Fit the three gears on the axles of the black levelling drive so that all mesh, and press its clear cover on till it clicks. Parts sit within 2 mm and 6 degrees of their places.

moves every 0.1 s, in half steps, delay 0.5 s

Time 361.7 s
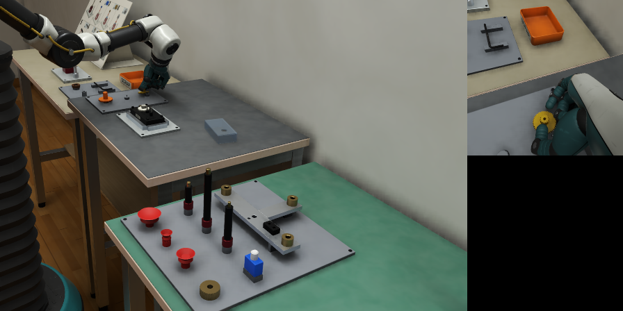C526 R430640646456589486511521597014t517526607i517567608m506543575r490540566l478539560e387588581

Ri501495500
Rt500498500i500495500
Rt500496500i500495500
Ri500495500
Ri501495500
Rt500501499i500499499
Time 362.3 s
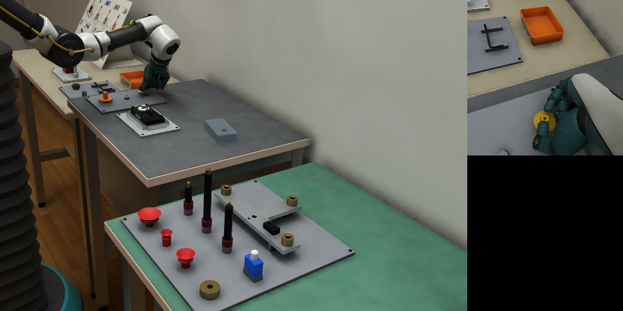C526 R430640646456589486511521597005t517532607i518561608m506543574r490540566l478539560e387588581

Rt501505498i501498498m500500499r500500499l501500499
Rt500505500i500497500m500501500r500500501l501500500
Rt500504500r500500501
Rt500500501i499500500
Rt500502498i500498497m500500499r500500499l500500499
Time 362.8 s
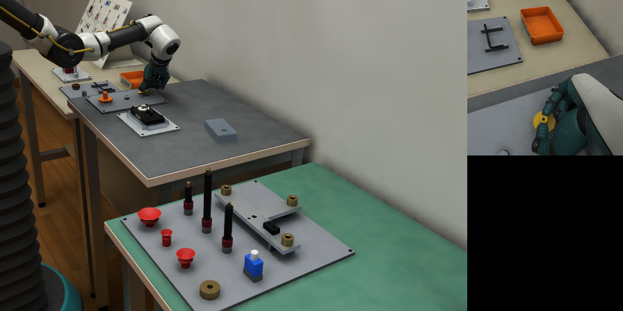C526 R430640646456589486511521597005t517528607i519554608m506543574r490540566l478539560e387588581

Rt500504497i501495496m500500497r500500497l500500497
Rt500503498i501496497
Rm500500497r500500497
Rt500503498i501494497m500500497r500500497l501500498
Rm500500497r500500497l501501498
